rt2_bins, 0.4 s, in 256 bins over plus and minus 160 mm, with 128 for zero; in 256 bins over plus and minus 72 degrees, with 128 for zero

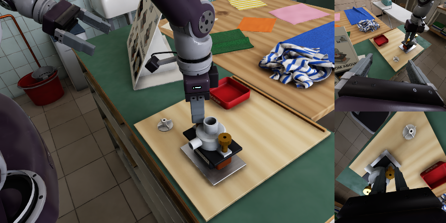R 458 -178 1007, -1 1 -100, 65 76 0, 26. L 388 103 1147, 54 -63 -56, -80 -60 -8, 94. Base. Camera 166 -499 1393, 42 64 -65, 76 -63 -14

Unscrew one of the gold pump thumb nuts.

0 128 128 128 129 127 213 254 128 128 128 128 128 128 0 128 128 128
